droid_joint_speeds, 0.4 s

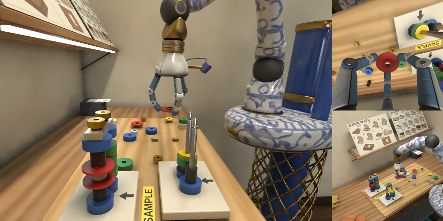R joints -35 27 -29 100 14 57 -28, 508 99 172, 0 -1 -100, 88 48 0, 51, tips 0 -34 147, 29 17 146, -29 16 146. Torso joints 525. Base. Camera 713 600 300, -35 -91 -25, -94 35 4

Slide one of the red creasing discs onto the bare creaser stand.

[-0.40, 0.09, -0.10, -0.51, 0.02, 0.43, 0.76, 0.75, 0.000, 0.000, 0.000, 0.000, 0.000, 0.000, 0.000, 0.000, 0.000, -0.001, 0.000, 0.000, 0.000]
